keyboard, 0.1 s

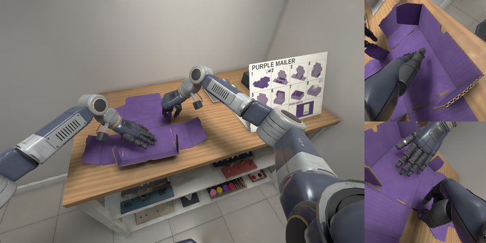R -50 502 519, -4 98 18, -99 -2 -14, 7, tips 16 31 124, 16 62 125, 7 44 67, -10 41 60, -22 40 55. L -222 554 389, -25 97 -5, -93 -26 -25, 29, tips 55 -104 74, 26 -141 100, 4 -153 102, -18 -145 98, -40 -122 86. Base. Head -13 46. Camera 571, 0 72 69, 100 0 0

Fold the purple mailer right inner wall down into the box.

R> a3 f4 w12 i1 z3 middle 0 -1 2 ring 0 0 2 little 0 0 1 L> x15
